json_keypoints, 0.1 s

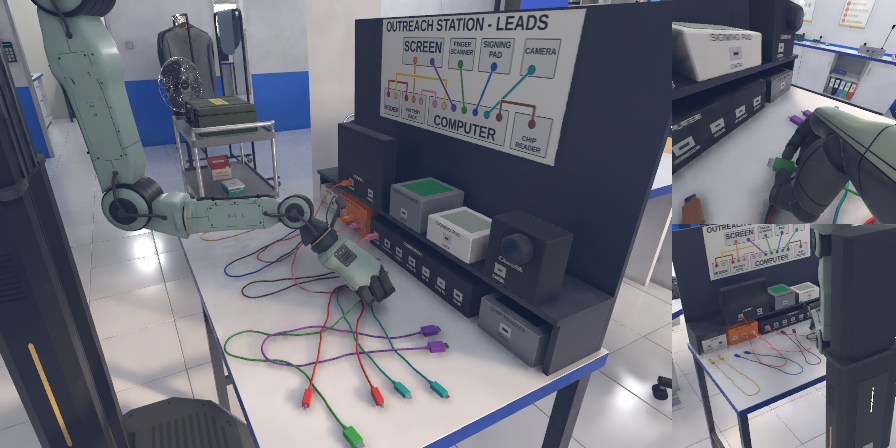R 566 -231 26, 45 12 -89, 27 -96 1, 4, tips 22 38 128, 24 70 130, 8 52 88, -14 48 78. Camera 172 -937 566, 35 84 -42, 92 -39 -1
{"arm": {"points": [512.3, -245.6, 132.8, 562.5, -219.9, 26.2, 569.1, -243.1, 26.4], "thumb": [22.3, 38.0, 128.0], "index": [24.4, 70.0, 130.4], "middle": [7.7, 52.4, 87.6], "ring": [-13.5, 48.5, 77.9]}}

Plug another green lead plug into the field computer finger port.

{"arm": {"points": [527.5, -223.0, 139.6, 580.4, -204.5, 33.0, 584.3, -224.1, 33.5], "thumb": [25.1, 59.9, 116.4], "index": [29.2, 49.3, 117.4], "middle": [7.7, 52.4, 83.6], "ring": [-13.5, 48.5, 73.9]}}
